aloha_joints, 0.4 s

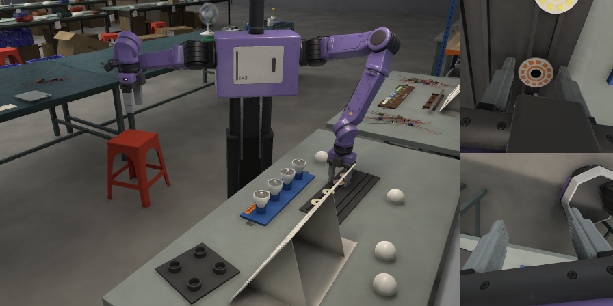R joints 119 111 83 126 -28 -146 -2, 310 -470 327, 0 0 -100, -97 24 0, 75. L joints 115 39 16 115 -85 -35 31, 387 285 23, 0 0 -100, -67 -74 0, 52. Torso joints 836. Base. Camera 1653 -230 770, -90 7 -43, 8 100 -1
[2.007, 0.680, 0.273, 2.004, -1.486, -0.613, 0.546, 0.56, 2.076, 1.946, 1.440, 2.203, -0.497, -2.545, -0.029, 0.79, 0.836, 0.000, 0.000, 0.000]

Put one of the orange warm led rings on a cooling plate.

[2.005, 0.682, 0.274, 2.005, -1.493, -0.613, 0.541, 0.39, 2.076, 1.946, 1.440, 2.203, -0.497, -2.545, -0.029, 0.79, 0.836, 0.000, 0.000, 0.000]
